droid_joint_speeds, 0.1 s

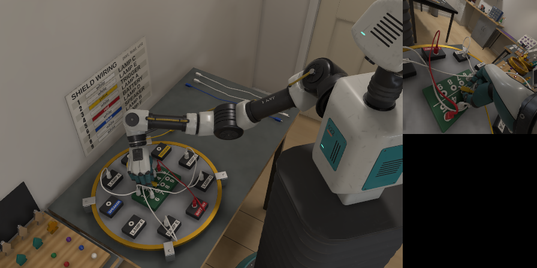R joints 40 22 56 62 -103 -77, 505 -285 81, -15 16 -97, 23 96 12, 9, tips 16 30 124, 15 64 125, 7 44 74, -9 40 66, -22 39 60. Torso joints 434. Base. Camera 525 516 1142, -17 -67 -72, -97 24 0

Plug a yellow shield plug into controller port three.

[0.61, -0.08, -1.17, -0.25, -0.02, -0.39, 0.89, 0.000, 0.000, 0.000, 0.000, 0.000, 0.000, 0.000, 0.000, 0.000, 0.000, 0.000, 0.000, 0.000, 0.000, 0.000, 0.000, 0.000, 0.000, 0.00]
